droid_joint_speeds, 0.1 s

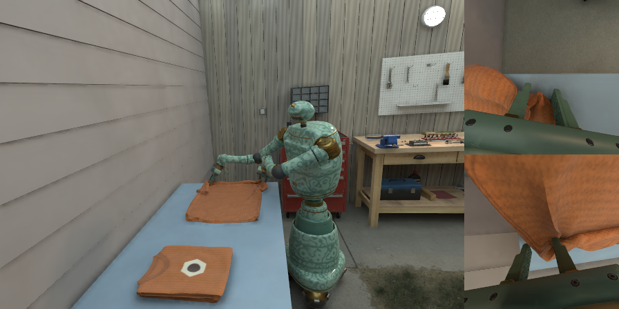R joints 42 38 -13 73 58 -77 -150, 645 -458 29, 58 -5 -81, 14 99 4, 36. L joints 70 -22 -98 82 74 -76 -1, 269 -281 25, 1 -46 -89, -76 57 -31, 36. Torso joints 286. Base. Camera 975 1365 723, -27 -93 -25, -95 30 -7

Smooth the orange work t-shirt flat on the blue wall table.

[-0.15, 0.14, 0.07, 0.41, 0.14, -0.27, 0.26, 0.67, 0.15, 0.07, 0.08, 0.29, 0.13, -0.19, 0.22, 0.67, 0.000, 0.000, 0.000, 0.00]
